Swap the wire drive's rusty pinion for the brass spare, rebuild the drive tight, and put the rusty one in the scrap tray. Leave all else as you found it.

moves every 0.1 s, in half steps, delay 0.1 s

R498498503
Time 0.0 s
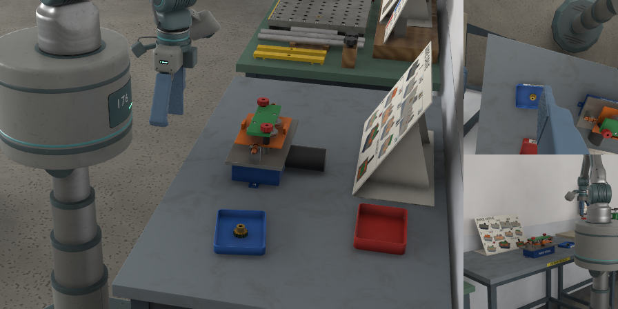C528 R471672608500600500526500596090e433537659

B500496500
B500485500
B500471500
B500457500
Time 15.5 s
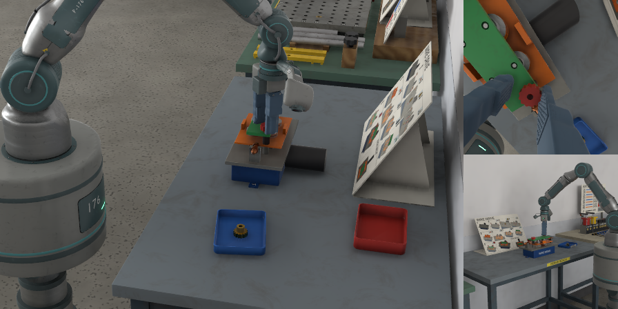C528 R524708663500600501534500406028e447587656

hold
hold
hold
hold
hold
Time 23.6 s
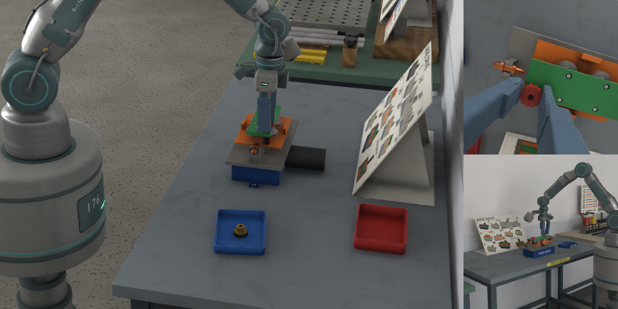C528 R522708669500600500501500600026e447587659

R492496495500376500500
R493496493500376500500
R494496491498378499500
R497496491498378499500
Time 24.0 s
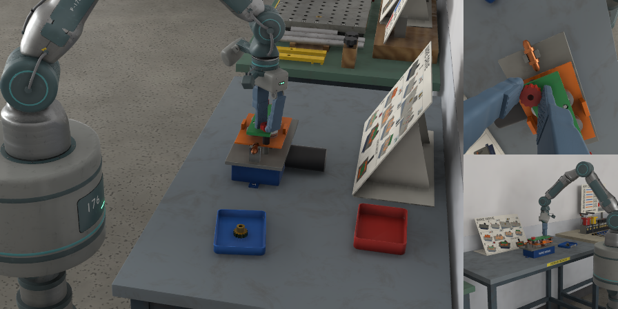C528 R520708668500600500423500564026e445586658

R498496489500376500500
R500496488498376499500
R502496489498376499500
R505496489498378499500
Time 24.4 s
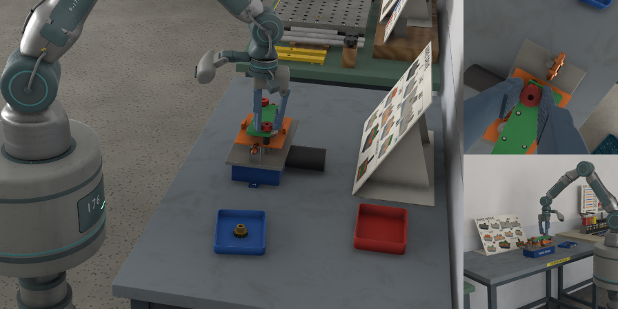C528 R520708665500600501405500470026e445586657

R508496491498378499500
R509496494498376499500
R510498495499376497500
R509498497499386497513
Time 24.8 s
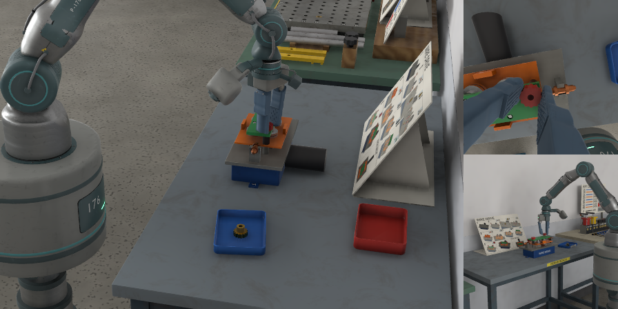C528 R522708663500600500454500411026e446586656

R506498499499428497500
R502498501501472498500
hold
hold
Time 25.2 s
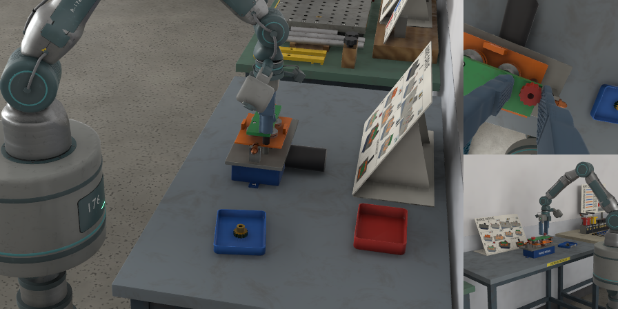C528 R522708663500600500485500401039e446587656

hold
hold
R493498500498550499500
R486498500500600500500
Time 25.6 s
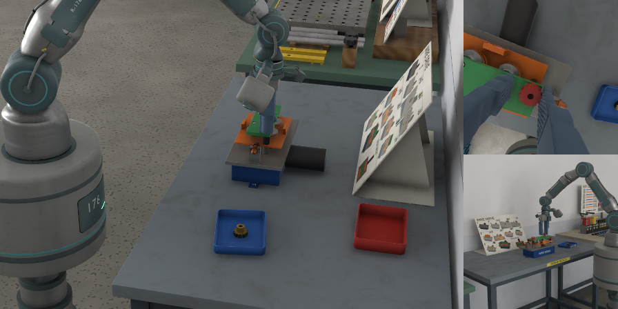C528 R522708662500600500474500403039e446586656

R482496505500624500500
R485496509501626498500
R487496513500624500500
R490498515500624500500
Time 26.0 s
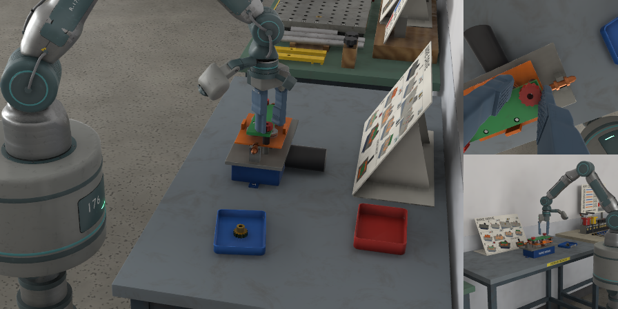C528 R519708664500600500408500460039e444585657

R496498517500622500500
R498498518503622499500
R502498516503624499500
R506496513501624498500
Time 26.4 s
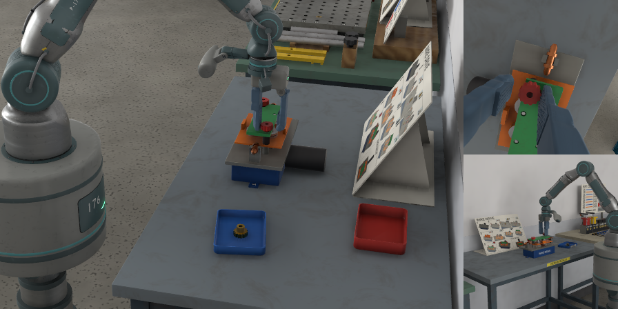C528 R519708668500600500411500546039e444585659

R511498512500622500500
R512498510501622498500
R514498504501624498500
R513496502501624498500
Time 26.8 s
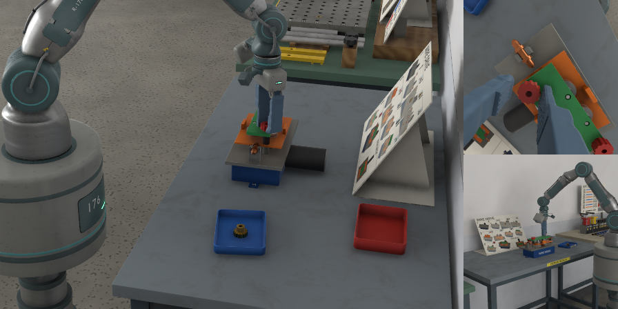C528 R522708670500600499480501598039e446587660

R514496497501622498500
R516496494501622498500
R514498490501622498500
R511498486499622497500
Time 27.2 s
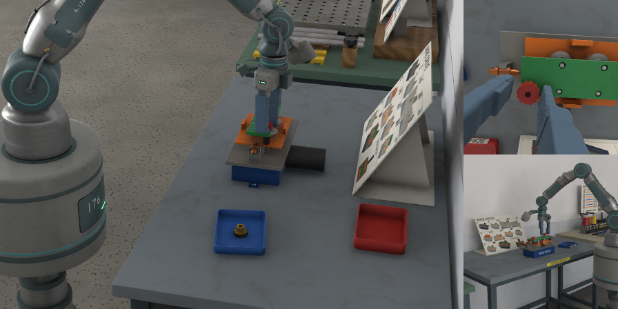C528 R526707669499600500563500577039e449589659

R505498484499624497500
R504496483499624497500
R500496481500622500500
R498498482500622500500
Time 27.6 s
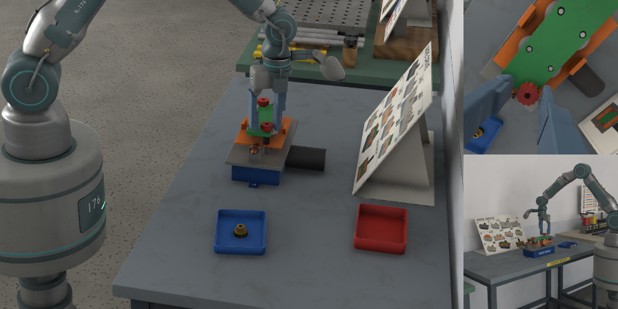C528 R527707666500600501599500489039e449589658

R493498481498622499500
R489496483498622499500
R483496489500624500500
R482498495500616500461
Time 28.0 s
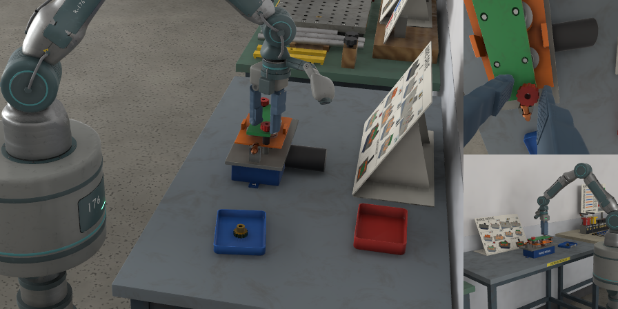C528 R525708663500600501554501416039e448588656

R487498498500574500500
hold
hold
R496498499499498502500
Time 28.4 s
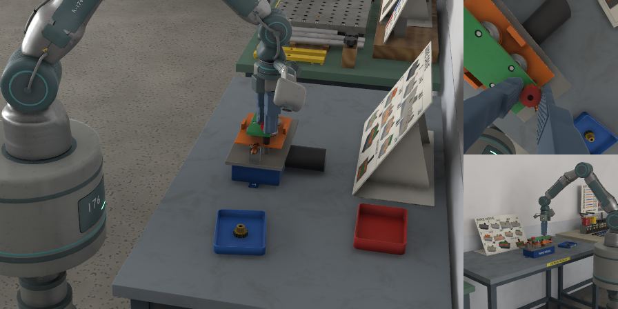C528 R524708663501600500534500406027e447587656

hold
hold
R501498503500450500500
R506496506500402500500
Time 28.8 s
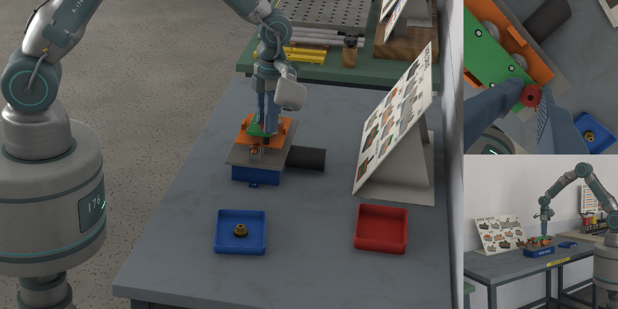C528 R525708663500600500554500416026e447587657

R506496509500376500500
R503496509500376500500
R501496510502376501500
R501496510502376501500
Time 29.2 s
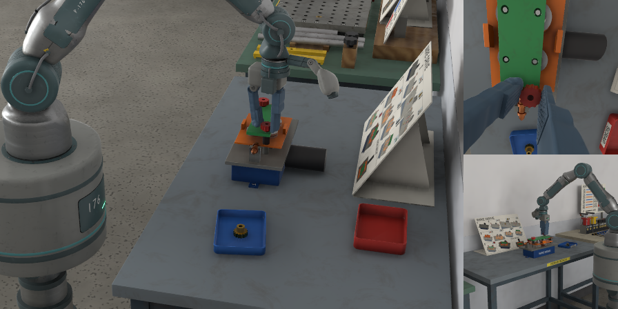C528 R526708666500600500598500478027e448588658

R496496509502376501500
R496496509502376501500
R493496507500376500500
R491496506499376502500
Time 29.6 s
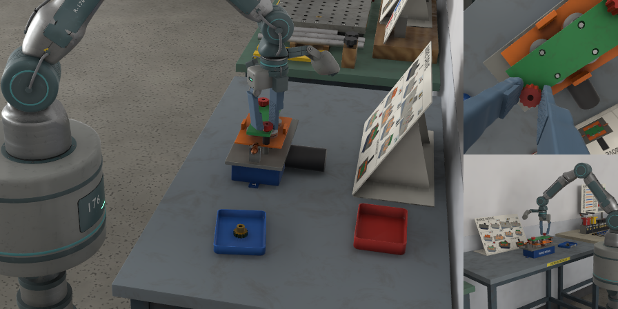C528 R525707668501600500578499562027e448588659

R491496503499376502500
R489496502499376502500
R491496499499376502500
R491496496499376502500
